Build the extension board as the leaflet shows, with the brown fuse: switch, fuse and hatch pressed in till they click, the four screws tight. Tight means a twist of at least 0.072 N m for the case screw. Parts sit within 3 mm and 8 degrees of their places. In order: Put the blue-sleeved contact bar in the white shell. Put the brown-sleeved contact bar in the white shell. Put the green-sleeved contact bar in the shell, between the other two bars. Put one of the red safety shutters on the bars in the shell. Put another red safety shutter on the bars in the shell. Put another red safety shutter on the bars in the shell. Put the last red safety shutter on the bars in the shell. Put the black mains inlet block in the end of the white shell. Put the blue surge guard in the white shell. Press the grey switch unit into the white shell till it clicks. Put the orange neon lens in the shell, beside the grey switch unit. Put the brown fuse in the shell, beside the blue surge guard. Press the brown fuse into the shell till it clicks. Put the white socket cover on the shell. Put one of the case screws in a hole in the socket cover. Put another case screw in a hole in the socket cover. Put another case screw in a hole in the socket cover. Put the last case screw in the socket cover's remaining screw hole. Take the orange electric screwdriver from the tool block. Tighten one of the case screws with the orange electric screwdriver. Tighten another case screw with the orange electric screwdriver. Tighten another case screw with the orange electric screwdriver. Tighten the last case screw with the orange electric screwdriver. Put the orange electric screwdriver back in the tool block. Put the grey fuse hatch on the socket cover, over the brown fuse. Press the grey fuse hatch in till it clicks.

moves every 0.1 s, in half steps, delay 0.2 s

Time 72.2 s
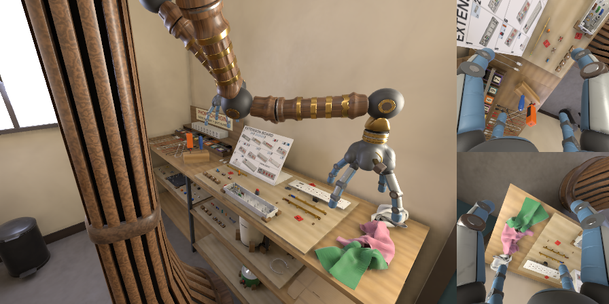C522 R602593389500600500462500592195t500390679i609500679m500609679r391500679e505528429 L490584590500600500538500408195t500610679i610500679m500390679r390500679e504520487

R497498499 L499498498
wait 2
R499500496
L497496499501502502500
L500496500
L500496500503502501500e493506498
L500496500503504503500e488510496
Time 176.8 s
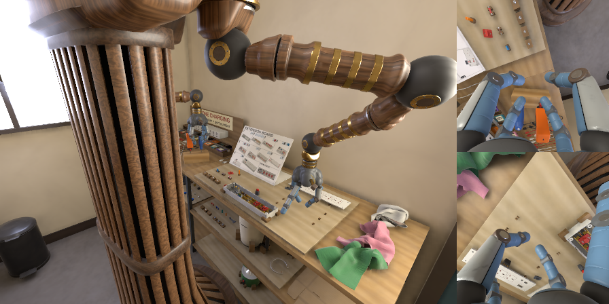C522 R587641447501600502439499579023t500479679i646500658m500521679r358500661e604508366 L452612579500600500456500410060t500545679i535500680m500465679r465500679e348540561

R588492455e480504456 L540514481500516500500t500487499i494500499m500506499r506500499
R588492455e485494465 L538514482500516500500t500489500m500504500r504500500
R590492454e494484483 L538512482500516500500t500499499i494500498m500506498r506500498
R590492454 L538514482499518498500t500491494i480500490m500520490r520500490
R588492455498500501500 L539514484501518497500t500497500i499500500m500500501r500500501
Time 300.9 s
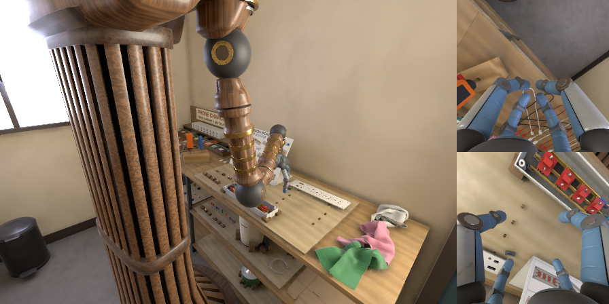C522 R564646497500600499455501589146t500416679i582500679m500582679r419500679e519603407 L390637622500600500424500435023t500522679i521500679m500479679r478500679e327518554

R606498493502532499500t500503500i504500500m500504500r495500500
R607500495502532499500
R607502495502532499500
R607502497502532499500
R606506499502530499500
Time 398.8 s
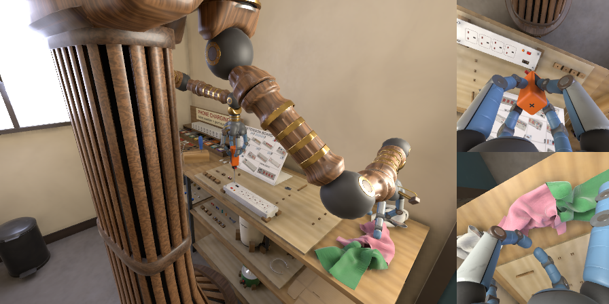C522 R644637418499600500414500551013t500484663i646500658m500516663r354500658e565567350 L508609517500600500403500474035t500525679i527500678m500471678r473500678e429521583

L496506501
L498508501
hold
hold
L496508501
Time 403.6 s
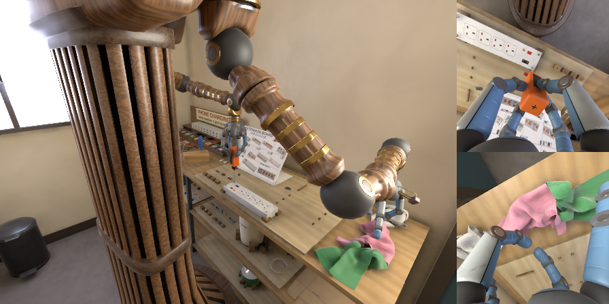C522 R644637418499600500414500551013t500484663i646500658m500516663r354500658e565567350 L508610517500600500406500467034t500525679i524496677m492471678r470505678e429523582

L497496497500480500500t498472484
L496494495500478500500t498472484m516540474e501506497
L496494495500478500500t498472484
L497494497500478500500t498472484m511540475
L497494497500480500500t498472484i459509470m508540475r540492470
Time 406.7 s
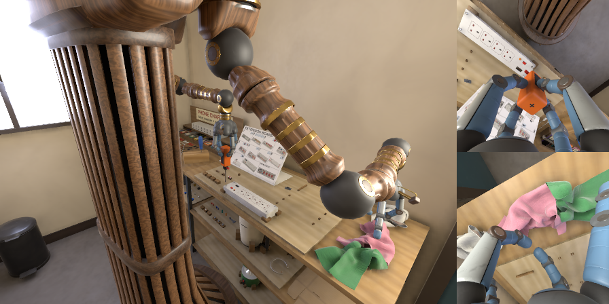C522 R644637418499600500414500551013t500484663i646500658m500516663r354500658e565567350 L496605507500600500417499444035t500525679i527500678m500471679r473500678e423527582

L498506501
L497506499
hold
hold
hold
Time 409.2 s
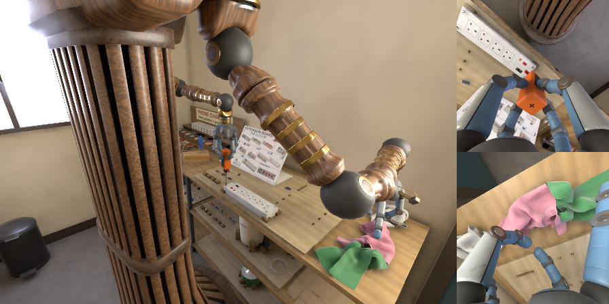C522 R644637418499600500414500551013t500484663i646500658m500516663r354500658e565567350 L496610508500600500417500444035t500525679i528500678m500471679r473500678e422529581

hold
hold
hold
hold
hold
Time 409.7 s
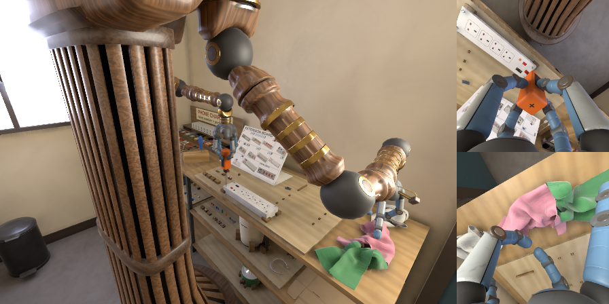C522 R644637418499600500414500551013t500484663i646500658m500516663r354500658e565567350 L496610508500600500417500444035t500525679i528500678m500471679r473500678e422529581

hold
hold
L496508499
hold
hold
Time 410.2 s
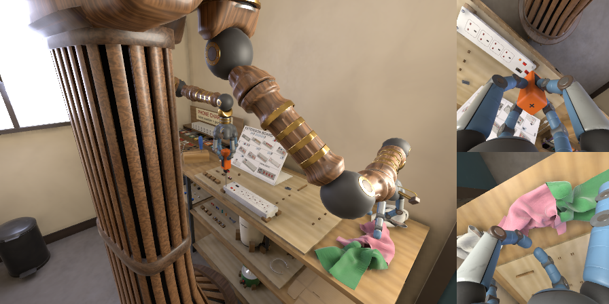C522 R644637418499600500414500551013t500484663i646500658m500516663r354500658e565567350 L496610508500600500417500444035t500525679i528500678m500471679r473500678e422529581

hold
hold
hold
L497508499
hold
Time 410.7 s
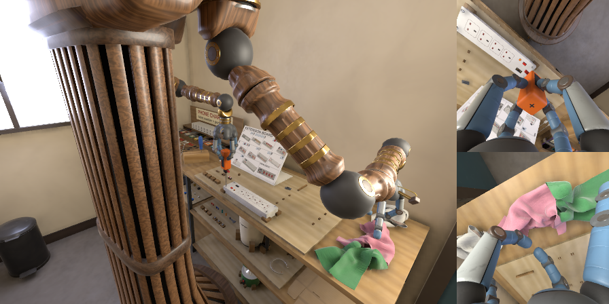C522 R644637418499600500414500551013t500484663i646500658m500516663r354500658e565567350 L496610508500600500417500444035t500525679i528500678m500471679r473500678e422530581

hold
hold
L496508501500502500500t501472484i461502472m505540475r541498471
hold
Li463506473m510540475r543495471
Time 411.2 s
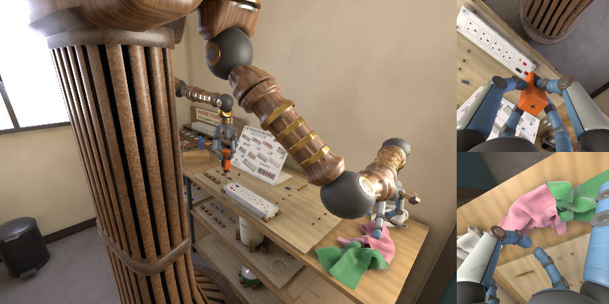C522 R644637418499600500414500551013t500484663i646500658m500516663r354500658e565567350 L496610508500600500418500443034t500525679i525496677m494471679r471504678e422530581

Lm512541474r543493470
Li464509473m515541474r543492470
Li464510473r543491470
Li464511473m516541474r544490470
hold
L496504499499502498500t499473484i464512474m518541474r544489470
L495502498499496498500t499472484i464513474r544488470
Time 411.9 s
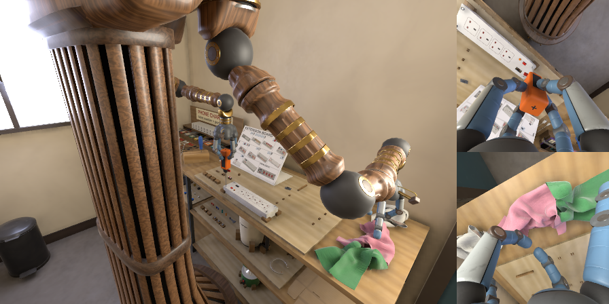C522 R644637418499600500414500551013t500484663i646500658m500516663r354500658e565567350 L496610508500600500418500442034t500525679i523494676m491471679r470505678e422530581

L497500497500490500500e502504499
L497498497500486500500t499472483i464513473m518541473r543487469e503506497
L497496497499482498500t499472484i463513473
L497494497499478498500t499472483
L497494497500476500500t499472483m514541473
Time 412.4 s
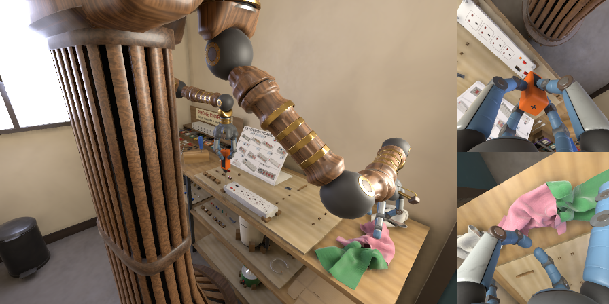C522 R644637418499600500414500551013t500484663i646500658m500516663r354500658e565567350 L496610508500600500425500434035t500525679i525497677m495471679r471503678e422531581

L497494499500476500500t499472483
L497496499500476500500t499472483i460508472m509541474e499508496
L497496499500478500500t499472483i459506471m505541473r539494471
L497494499500478500500t499472483i458504471m502541474r538496472
L497494499503480501500t499472483i458502471m499541474r537498473
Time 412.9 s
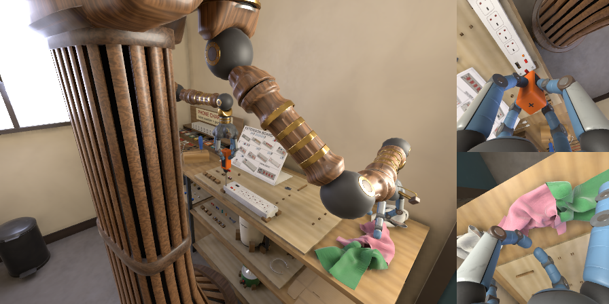C522 R644637418499600500414500551013t500484663i646500658m500516663r354500658e565567350 L496610508500600499442500419035t500525679i529502678m504471679r474497677e419536579

L496492499503484501500t499472483i457500471m496540474r535500474
L496490501500488500500
L496488501500492500500i456497471m492540475r534503475
L496490499503494501500
Lt500473484i456496471m491541475r534504476
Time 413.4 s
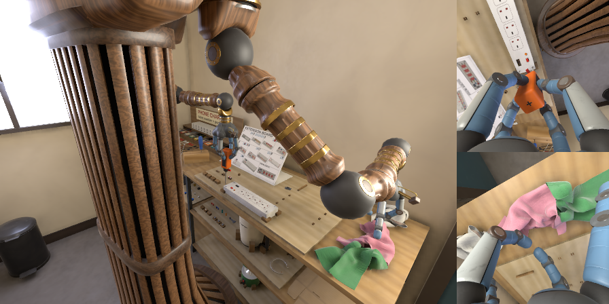C522 R644637418499600500414500551013t500484663i646500658m500516663r354500658e565567350 L496608508501600499460499408034t500525679i531506679m510471678r477494676e418539578

L499496498500500500500
Li456495470m491541474r534505476
hold
L497496499i456495470m491541474r534506475
L503484490500504500500t501472484i455495469
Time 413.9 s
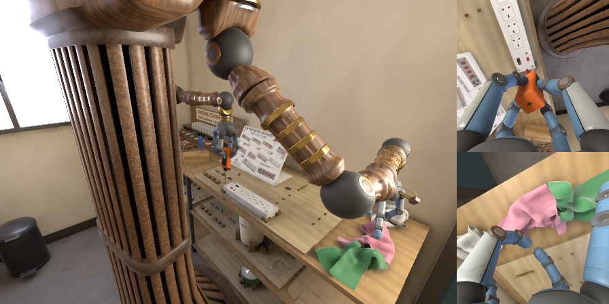C522 R644637418499600500414500551013t500484663i646500658m500516663r354500658e565567350 L496607508500600500462500407034t500525679i530504679m508471679r477495676e419539578

L514474476500510500500
L534476453500520500500e575488490
L552484432500530500500t501472483i458497470r538503473e603490479
L562490420500534500500e616492468
L563494417499536498500e613494459
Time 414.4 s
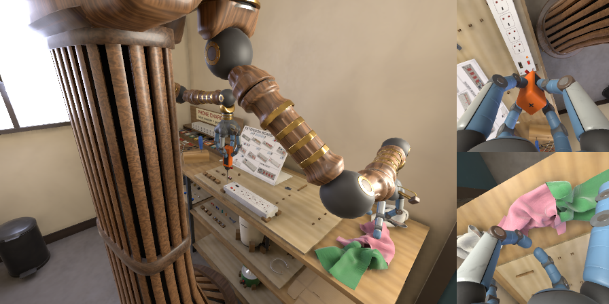C522 R644637418500600500414500551013t500484663i646500658m500516663r354500658e565567350 L500604502500600500455500411035t500525679i528500678m501471679r473499677e428538577

L560498419499536498500e605492455
L558500419499536498500e601492450
L560500419499536498500e597490445
L562500418499536498500e591490441
L562502420499536498500e585488437
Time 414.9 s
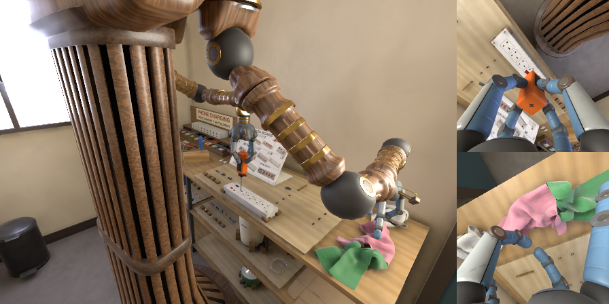C522 R644637418499600500414500551013t500484663i646500658m500516663r354500658e565567350 L518603480499600500428499431035t500525679i528500678m501471679r473500677e458536565

L560502420499536496500e580486434
L560502420499534496500e575486432
L556502426499532498500e567488433
L541498444499520498500e547494447
L526496465499508496500t501472483i459497471e526496467
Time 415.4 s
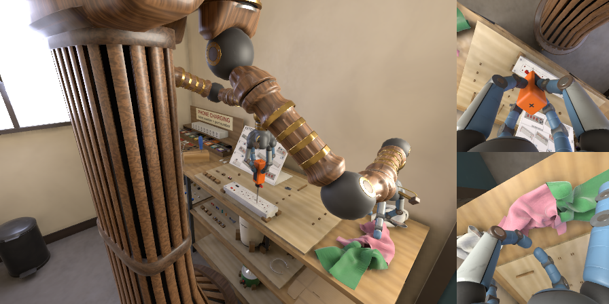C522 R644637418499600500414500551013t500484663i646500658m500516663r354500658e565567350 L536605458499600500409499459035t500525679i528500678m501471679r473500677e482532547

L509498484t501472483m499541473
L501498496499500498500t501472483
Lt501472483
Lt501472483
Lt501472483
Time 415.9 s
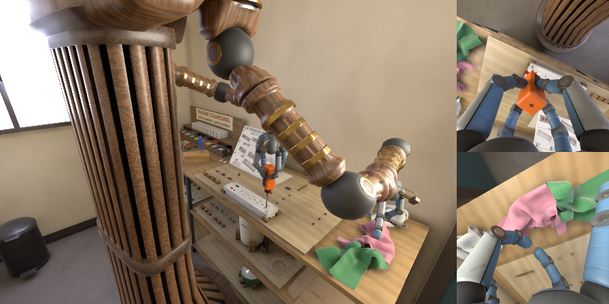C522 R644637418499600500414500551013t500484663i646500658m500516663r354500658e565567350 L543605449500600500405500468035t500525679i528500678m500471679r473500677e490531539

Lt501472483
Lt501472483
L498504501497500499500t501472483
L498510501t501472483
L498510501t501472483
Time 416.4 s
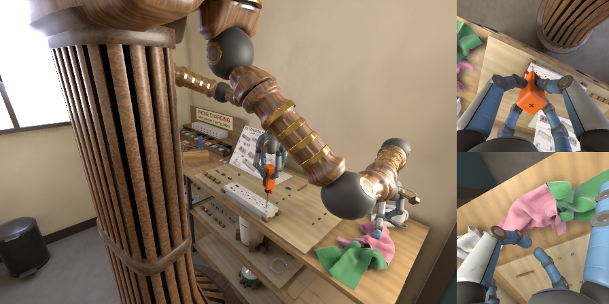C522 R644637418499600500414500551013t500484663i646500658m500516663r354500658e565567350 L543605449500600500405500468035t500525679i528500678m500471679r473500677e490531539

L498508501t501472483
L497506499t501472483r538502474
L497504499t501472483
Lt501472483
L496498501t501472483
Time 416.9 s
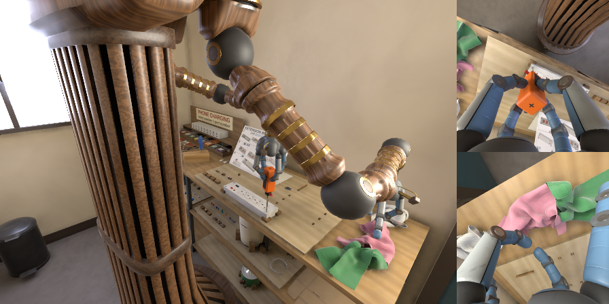C522 R644637418499600500414500551013t500484663i646500658m500516663r354500658e565567350 L543608449500600499405500468035t500525679i528500678m500471679r473500677e489533539

Lt501472483
Lt501472483
L497498499t501472483
L497500499t502472483
L497504499t502472483
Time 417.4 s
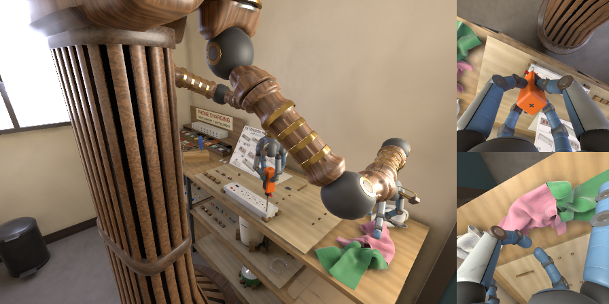C522 R644637418499600500414500551013t500484663i646500658m500516663r354500658e565567350 L543609449500600499405500468035t500525679i528500678m500471679r473500677e488534539

L496504499t502472483
L496506499t502472483
Lt502472483
Lt502472483
Lt502472483
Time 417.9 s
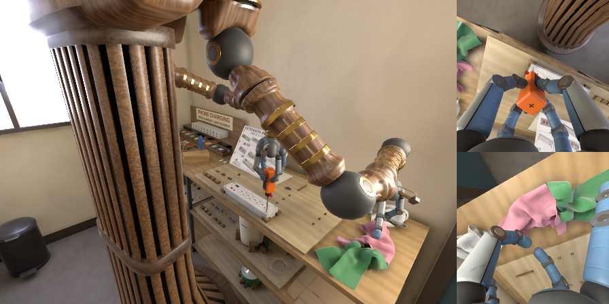C522 R644637418499600500414500551013t500484663i646500658m500516663r354500658e565567350 L543609449501600499405500468035t500525679i528500678m500471679r473500677e488534539

L496508499t502472483
Lt502472483
Lt502472483r538501474
Lt502472483
Lt502472483
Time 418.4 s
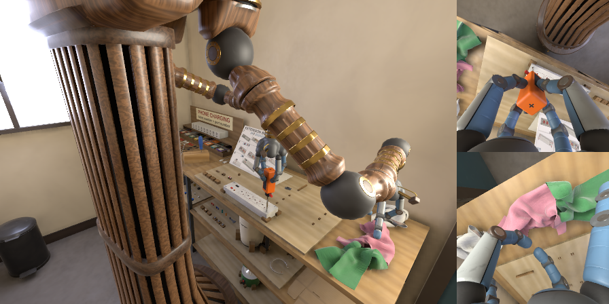C522 R644637418499600500414500551013t500484663i646500658m500516663r354500658e565567350 L543609449501600499405500468035t500525679i528500678m500471679r473500677e488534539

Lt502472483
Lt502472483
Lt502472483
Lt502472483
L496508499t502472483
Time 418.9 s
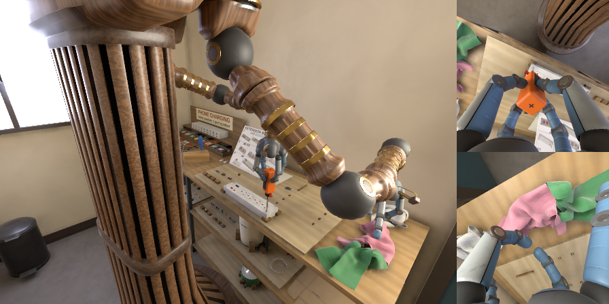C522 R644637418499600500414500551013t500484663i646500658m500516663r354500658e565567350 L543610449501600499405500468035t500525679i528500678m500471679r473500677e488534539

Lt502472483
Lt502472483
Lt502472483
Lt502472483
Lt502472483
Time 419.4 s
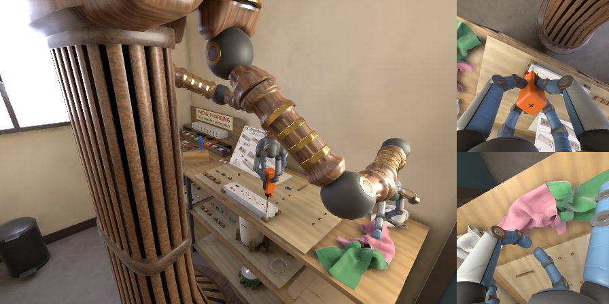C522 R644637418499600500414500551013t500484663i646500658m500516663r354500658e565567350 L543610449501600499405500468035t500525679i528500678m500471679r473500677e488534539

Lt502472483
Lt502472483
L496508501t502472483m499542473
Lt502472483
Lt502472483
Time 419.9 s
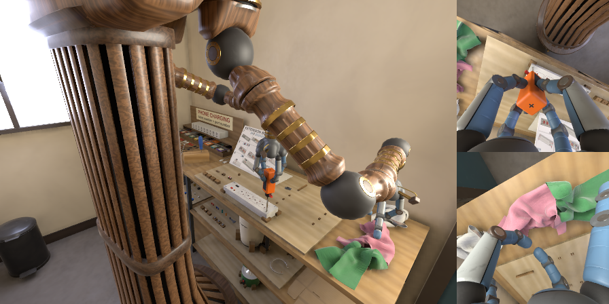C522 R644637418499600500414500551013t500484663i646500658m500516663r354500658e565567350 L543610449501600499405500468035t500525679i528500678m500471679r473500677e488534539

Lt502472483r538501475
Lt502472483
Lt502472483
Lt502472483
L496508499t502472483
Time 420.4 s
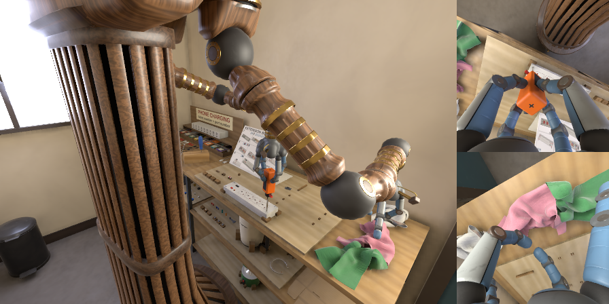C522 R644637418499600500414500551013t500484663i646500658m500516663r354500658e565567350 L543610449501600499405500468035t500525679i528500678m500471679r473500677e488534539

Lt502472483
Lt502472483
Lt502472483
Lt502472483
Lt502472483i459498471
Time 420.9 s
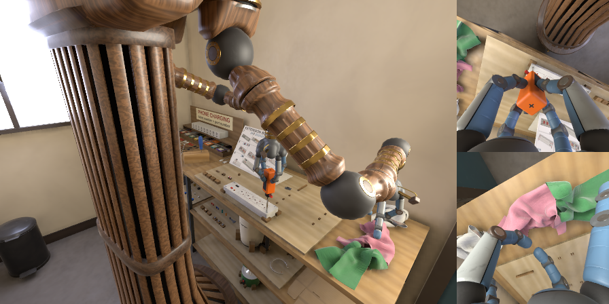C522 R644637418499600500414500551013t500484663i646500658m500516663r354500658e565567350 L543610449501600499405500468035t500525679i528499678m500471679r473500677e488535539

Lt502472483
L496508499t502472483m500542472
Lt502472483
Lt502472483i460500471m503542472r538499474
Lt502472483r539498474
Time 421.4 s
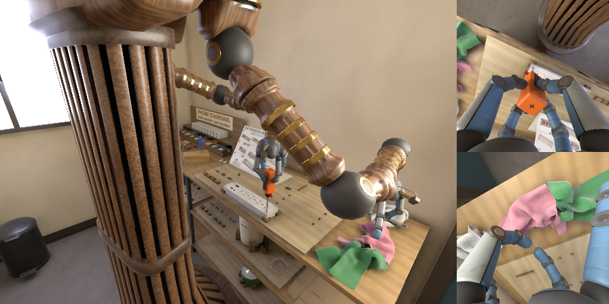C522 R644637418499600500414500551013t500484663i646500658m500516663r354500658e565567350 L543610449501600499405500467035t500525679i526498677m498471679r472501678e488535539

Lt501472483i461503471m506542472r539497474
hold
Lt501472483i462506472m510542472r540493474
Lt501473484i463508473m513542472r541491474
Li464510473m516542472r541489474
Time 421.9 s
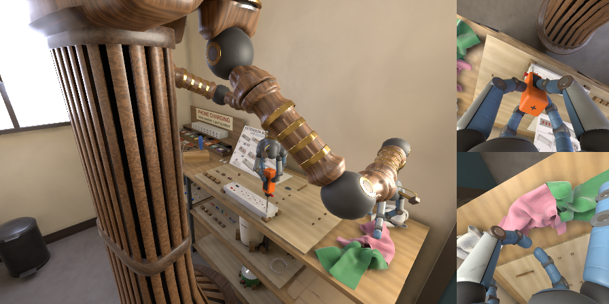C522 R644637418499600500414500551013t500484663i646500658m500516663r354500658e565567350 L544610449500600499406500466034t500524679i523493676m490471678r470506678e489535538

L493506498497504499500
L493504498497500499500i464512473m517542472r541488473
L495500498499496498500
L495498498499490498500i464513473m518542472r541487473e500500500
L495496498497484499500
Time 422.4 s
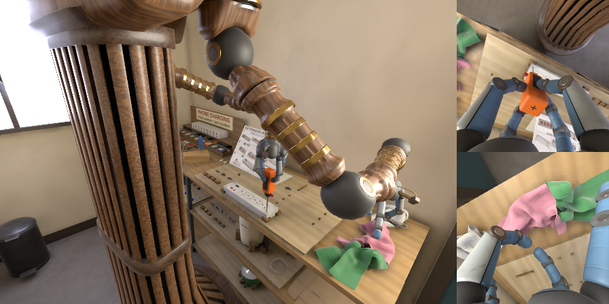C522 R644637418499600500414500551013t500484663i646500658m500516663r354500658e565567350 L543610449500600499407500463034t500524679i523494676m491471679r470505678e488535539

L495496498497480499500t499472484i463512473m517543471r541487473
L495494498497478499500
L497494497498478501500
L497492497500478500500e501506496
L497492499500476500500e501502497
